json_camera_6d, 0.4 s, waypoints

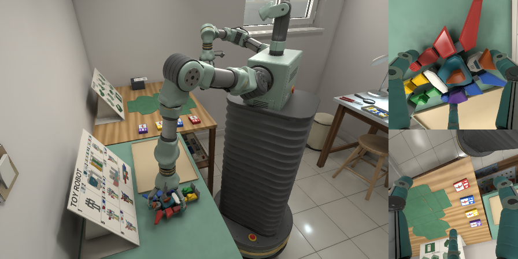R 79 -342 1357, 2 85 53, -55 45 -70, 142, tips 0 -82 147, 71 41 147, -71 41 147. L -106 283 876, -6 86 50, -88 19 -43, 128, tips 0 72 147, 62 -36 147, -63 -35 147. Base. Camera 748, -1 -84 -54
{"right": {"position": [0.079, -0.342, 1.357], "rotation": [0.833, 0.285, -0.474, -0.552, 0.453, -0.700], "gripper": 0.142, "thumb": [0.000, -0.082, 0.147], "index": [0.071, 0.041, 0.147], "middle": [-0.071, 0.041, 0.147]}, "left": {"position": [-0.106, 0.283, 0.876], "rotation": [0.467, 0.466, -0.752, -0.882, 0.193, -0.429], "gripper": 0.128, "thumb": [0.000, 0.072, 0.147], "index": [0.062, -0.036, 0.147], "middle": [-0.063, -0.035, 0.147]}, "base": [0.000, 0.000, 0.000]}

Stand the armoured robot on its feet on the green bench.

{"right": {"position": [0.079, -0.342, 1.358], "rotation": [0.833, 0.284, -0.474, -0.552, 0.453, -0.700], "gripper": 0.142, "thumb": [0.000, -0.082, 0.147], "index": [0.071, 0.041, 0.147], "middle": [-0.071, 0.041, 0.147]}, "left": {"position": [-0.117, 0.218, 0.882], "rotation": [0.200, 0.529, -0.825, -0.873, -0.286, -0.395], "gripper": 0.113, "thumb": [0.000, 0.066, 0.148], "index": [0.047, -0.031, 0.149], "middle": [-0.047, -0.029, 0.150]}, "base": [0.000, 0.000, 0.000]}
